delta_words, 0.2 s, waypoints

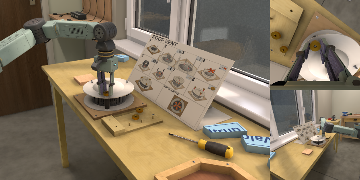R -113 468 1056, 0 100 0, -88 -1 48, 28. Base. Camera 568, 0 40 92, 100 -1 0

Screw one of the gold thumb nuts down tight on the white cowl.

R right 1 tipaway 0 open 11 B500500500
